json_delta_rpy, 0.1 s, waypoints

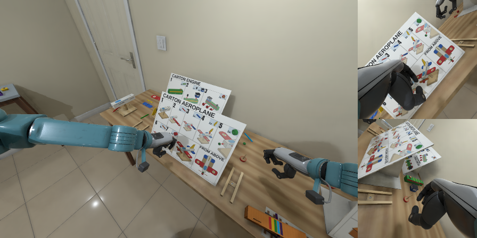R 401 -332 130, 14 3 -99, 96 25 14, 8, tips 17 31 106, 18 63 108, 6 44 75. L 451 69 129, 10 -10 -99, -70 70 -14, 5, tips 17 -32 106, 18 -62 108, 6 -43 74. Base. Head 3 41. Camera 162 6 569, 75 4 -66, 5 -100 0

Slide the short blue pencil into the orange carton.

{"right": {"position": {"x": -0.3, "y": -0.8, "z": 0.2}, "rotation": {"roll": 0.2, "pitch": -0.2, "yaw": 0.0}, "grip": 0.09, "thumb": {"thumb_x": 0.6, "thumb_y": 0.3, "thumb_z": 0.4}, "index": {"index_x": -0.3, "index_y": 0.3, "index_z": 0.1}, "middle": {"middle_x": -0.1, "middle_y": -0.2, "middle_z": -1.0}}, "left": {"position": {"x": -0.6, "y": -0.9, "z": 0.2}, "rotation": {"roll": 0.2, "pitch": 0.3, "yaw": -0.7}, "grip": 0.07, "thumb": {"thumb_x": -0.1, "thumb_y": 0.0, "thumb_z": 0.0}, "index": {"index_x": 0.0, "index_y": 0.2, "index_z": -0.2}, "middle": {"middle_x": -0.1, "middle_y": -0.8, "middle_z": 0.1}}, "head": {"pan": 0.2, "tilt": 0.0}}
